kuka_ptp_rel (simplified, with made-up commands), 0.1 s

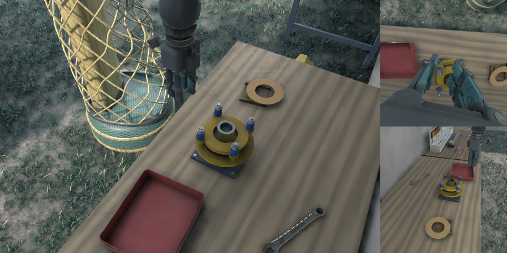R joints 122 9 -58 108 -118 49 117, 496 -706 251, -1 1 -100, 56 83 0, 32. Torso joints 766. Camera 627 -1288 815, -12 63 -77, 98 18 0

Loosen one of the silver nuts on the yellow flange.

PTP_REL {A1 -1.95, A2 -0.39, A3 -0.38, A4 -2.81, A5 0.51, A6 1.51, A7 8.32}
